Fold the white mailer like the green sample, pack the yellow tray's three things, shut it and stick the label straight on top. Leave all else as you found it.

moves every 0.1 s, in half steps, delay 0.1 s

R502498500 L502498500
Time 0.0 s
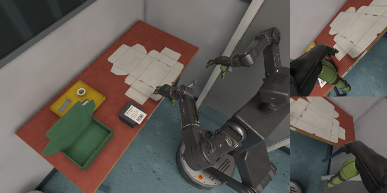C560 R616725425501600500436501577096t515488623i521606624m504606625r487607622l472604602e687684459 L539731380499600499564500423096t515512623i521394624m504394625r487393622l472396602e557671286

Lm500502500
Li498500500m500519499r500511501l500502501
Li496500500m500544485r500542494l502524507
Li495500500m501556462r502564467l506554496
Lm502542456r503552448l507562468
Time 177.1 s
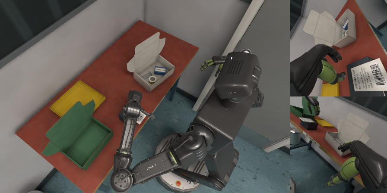C560 R623739436460590482409463520096t515490624i524603625m506603625r490540566l479539560e690749387 L501737382473593524462513408038t515479624i524427625m506427625r490460566l478461560e491710279

B477470459
B483477469
B490485480
B496493491
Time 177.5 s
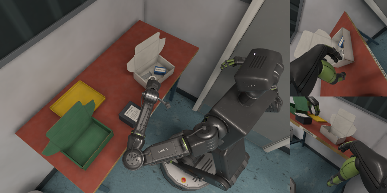C560 R650739436458590487412463530096t515490624i524603625m506603625r490540566l479539560e707749381 L521737396475593527452513413038t515479624i524427625m506427625r490460566l478461560e498710293

hold
hold
hold
hold
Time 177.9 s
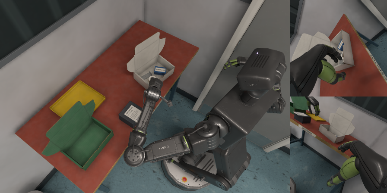C560 R650739436458590487412464530096t515490624i524603625m506603625r490540566l479539560e707749381 L521738397476593527452513413038t515479624i524427625m506427625r490460566l478461560e498710294

hold
hold
hold
hold
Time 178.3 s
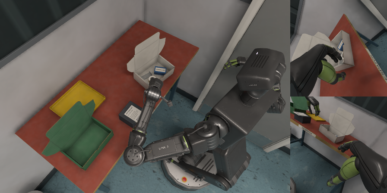C560 R651739437458590487412464531096t515490624i524603625m506603625r490540566l479539560e707749381 L522737397476593527451513414038t515479624i524427625m506427625r490460566l478461560e498710294

R463494524492510503500t500506501i500495501m500496500 L466490517503488490500
R428490549482518505500t500514501i500486501m500488500 L434482536507478479500
R412488561479522505500i500487500 L421480544508472475500
R410488562479524507500t500510500i500490500m500488500 L427482539508472473500
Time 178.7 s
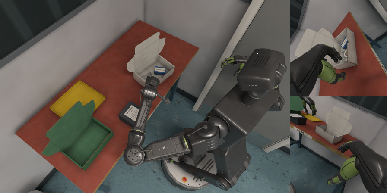C560 R643738441456588484415464538087t515496625i524598626m506599625r490540566l479539560e708749387 L516735401481594528460518410038t515479624i524427625m506427625r490460566l478461560e498710295

R412488559479524509500t500509500i500491500m500488500 L440484529508472473500
R413488557479524507500t500510500i500489500m500488500 L450486519508472475500
R413486557481524507500t500510500i500490500m500488500 L460488514507472477500
R413486557481526507500t500508500i500490500m500495500 L465490511506472475500
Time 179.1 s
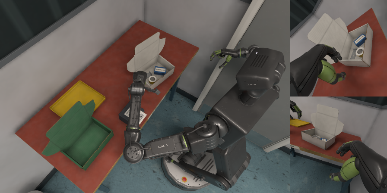C560 R624736454449583478424469557059t515510625i524583626m506583626r490540566l479539560e707747405 L503732408494595531484529406038t515479624i524427625m506427625r490460566l478461560e498712297

R413486557479526509500t500507500i500495500m500495500e467490582 L467492509508474475500
R413486557479524509500t500500499e459490581 L467494507508474475500
R413486555481524507500t500505499i499495499m500493499r500500499l500500498e453488580 L471494506508472475500
R413486555481524507500t500502499i500498499m500499499r500501500l501500500 L475494506508472475500
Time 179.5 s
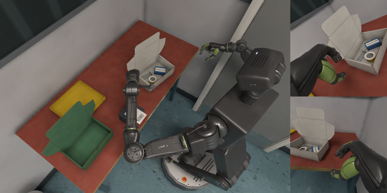C560 R603733468440576475439477575042t515517625i524574626m506575626r490540566l479539560e698743427 L495731411507593536513535407038t515479624i524427625m506427625r490460566l478461560e498713297

R413488555479524507500t500508499i500496499m500498499r500500499l500500499 L478494503506472475500
R413488555479524507500t500501500i500502500m500501500r500500501l500500501 L480494503506472475500
R413486555481524507500m500500501e406510552 L482494503509472477500
R413486555481524507500 L484496500508472475500
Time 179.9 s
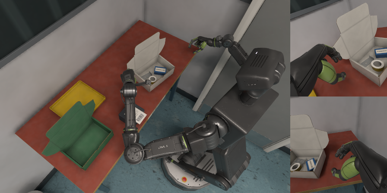C560 R584731480433570475453487588035t515523624i524572625m506573625r490540566l478539559e682743441 L490730413516588544538535415038t515479624i524427625m506427625r490460566l478461560e499715297

R413486553479524507500 L488498500508474475500
R415488553481522507500 L490496499508474475500
R418490550487518506500 L490496499506472475500
R422490548492512503500 L490496499506472475500
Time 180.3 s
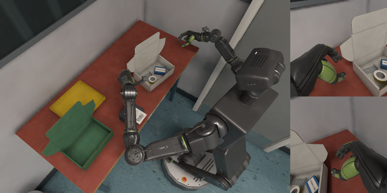C560 R566729492426563476468498595037t515521624i523573625m506573626r490540566l478539560e661743448 L487729413523582553561531427038t515479624i524427625m506427625r490460566l478461560e500717296

R426492547 L492498501506472475500
R434494544 L494498501508472475500
R459496526 L494498501508474475500
L494498503508474473500e503510508
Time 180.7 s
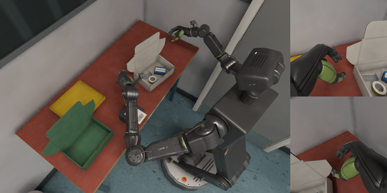C560 R552728501425562478472500596037t515521624i523573625m506573626r490540566l478539560e649739451 L485729414525575561578522441038t515479624i524427625m506427625r490460566l478461560e501719296

R500496500 L493498505506472473500
L489496510506472475500
L481498521507474477500
L473498534507478479500
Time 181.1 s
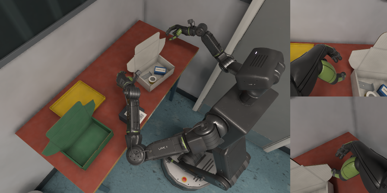C560 R550728502425562478472500596037t515521624i523573625m506573626r490540566l478539560e647738451 L483728416526566570591508459038t515479624i524427625m506427625r490460566l478461560e501722299

L463496552504486487500
L459494563
L474496542
L494496513500500500500
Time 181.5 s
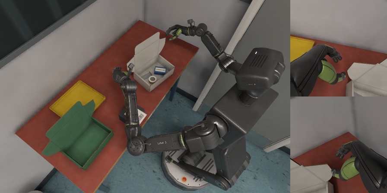C560 R550728503425562478472500596037t515521624i523573625m506573626r490540566l478539560e647738451 L474728428525561575595500469038t515479624i524427625m506427625r490460566l478461560e501725313

L502496498
R503496495
hold
hold
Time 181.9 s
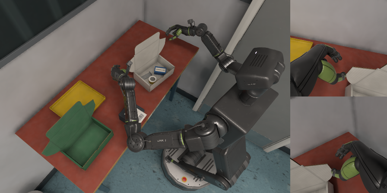C560 R550728502425562478472500596037t515521624i523573625m506573626r490540566l478539560e647738451 L474727428525561575595499469038t515479624i524427625m506427625r490460566l478461560e501725313

hold
L504498499
hold
hold
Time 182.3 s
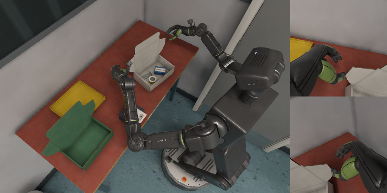C560 R550728502425562478472500596037t515521624i523573625m506573626r490540566l478539560e647738451 L474728429525561575595500469038t515479624i524427625m506427625r490460566l478461560e501725313

hold
R490502489t500504500i500496500m500494499 L514502510t500495500i500504500m500504500
R479508479 L524506523
R474512471t500504500i500496500m500495500 L529508530i500505500m500504500
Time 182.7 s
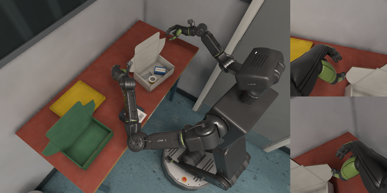C560 R548728501425562478472500596033t515523624i523571625m506570625r490540566l478539560e645739450 L476728430525561575595500469034t515477624i524429625m506429625r490460566l478461560e502726316

R476510473t500503500i500496500m500496500 L529508530t500496500i500505500m500504500
R476508473t500503500i500496500m500496500 L530506528m500504500
R478508475t500503500i500496500m500495500 L528506524500500502500t500497500i500505500m500504500
R485504482t500503500i500496500m500496500 L518502516t500497500i500505500m500504500
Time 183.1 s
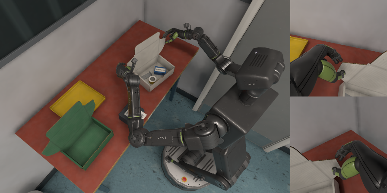C560 R543731496425562478472500596024t515527624i523566625m506565625r490540566l478539560e642742448 L482730437524561575595500469024t515473624i524434625m506434625r490460566l478461560e504728321

Rt500503500i500496500m500496500 Lt500496500i500505500m500504500
Rt500504500i500496500m500495500 L502498498t500496500i500505500m500504500
Rt499499500i500496500 Lt500496500i500505500m500504500e496494499
Ri500496500m500495500 Lt500496500i500505500m500504500
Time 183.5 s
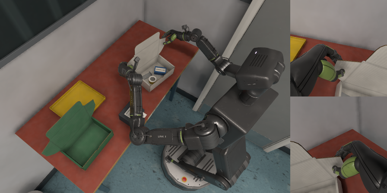C560 R541732494425562478472500596017t516530624i523562625m506560625r490540566l478539560e642742448 L483731438524561575595500469015t515469624i524440625m506438625r490460566l478461560e504729322

Ri500496500m500495500 Lt500496500i500505500m500504500
Ri500496500m500495500 Lt500496500i500505500m500505500
Rt500499500i500496500m500495500 Lt500496500i500505500m500505500
Ri500495500m500500499 Lt500498500i500504500m500505500
